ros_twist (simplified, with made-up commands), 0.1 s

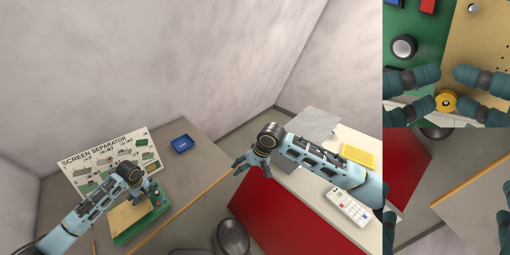R 418 -257 255, 0 0 -100, 0 100 0, 112, tips 19 -66 131, 19 66 131, -19 66 131, -19 -66 131. L 370 228 95, -5 -7 -100, -76 65 -1, 8, tips 18 13 107, 19 -12 106, -19 -17 109, -19 17 109. Base. Head 0 43. Camera 136 0 775, 73 0 -68, 0 -100 0

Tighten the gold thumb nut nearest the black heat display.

right_twist: {linear: {x: 0.000, y: 0.000, z: 0.000}, angular: {x: 0.00, y: 0.00, z: 0.00}}
right_gripper: {position: 0.112}
right_thumb: {thumb_x: 0.000, thumb_y: 0.000, thumb_z: 0.000}
right_index: {index_x: 0.000, index_y: 0.000, index_z: 0.000}
right_middle: {middle_x: 0.000, middle_y: 0.000, middle_z: 0.000}
right_ring: {ring_x: 0.000, ring_y: 0.000, ring_z: 0.000}
left_twist: {linear: {x: -0.011, y: 0.041, z: -0.002}, angular: {x: -0.02, y: -0.02, z: -1.86}}
left_gripper: {position: 0.008}
left_thumb: {thumb_x: 0.000, thumb_y: 0.000, thumb_z: 0.000}
left_index: {index_x: 0.000, index_y: 0.000, index_z: 0.000}
left_middle: {middle_x: 0.000, middle_y: 0.000, middle_z: 0.000}
left_ring: {ring_x: 0.000, ring_y: 0.000, ring_z: 0.000}
cmd_vel: {linear: {x: 0.000, y: 0.000}, angular: {z: 0.00}}
head: {pan: 0.00, tilt: 0.00}
